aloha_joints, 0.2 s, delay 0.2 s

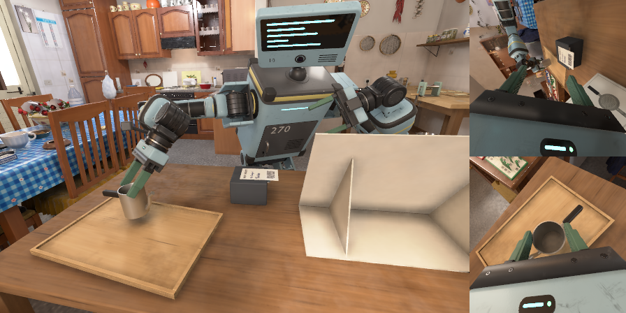R joints 142 92 -103 110 -131 92 85, 450 -646 110, 25 -63 -74, -93 -36 -1, 62. L joints 92 9 -37 105 -83 79 -142, 430 -87 227, -25 -89 -38, 53 21 -82, 80. Torso joints 321. Base. Camera 1019 -518 389, -90 24 -37, 28 96 -3
[1.613, 0.160, -0.648, 1.830, -1.451, 1.370, -2.470, 0.73, 2.472, 1.602, -1.804, 1.927, -2.289, 1.601, 1.487, 0.57, 0.321, 0.000, 0.000, 0.000]

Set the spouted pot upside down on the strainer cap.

[1.619, 0.165, -0.661, 1.859, -1.496, 1.354, -2.455, 0.73, 2.507, 1.515, -1.673, 1.901, -1.905, 1.583, 1.461, 0.48, 0.321, 0.000, 0.000, 0.000]
